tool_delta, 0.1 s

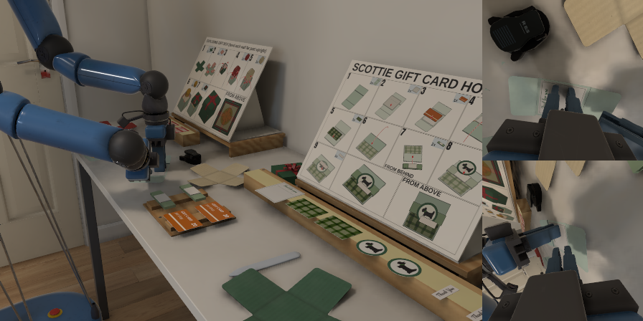R -247 415 1065, -3 53 85, 2 85 -53, 8. L -226 439 1143, 0 100 0, 4 0 -100, 16. Base. Camera 452, 0 35 94, 100 1 0

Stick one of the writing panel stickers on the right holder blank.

R500500500500500500501 L494500496500500500501 B500500500
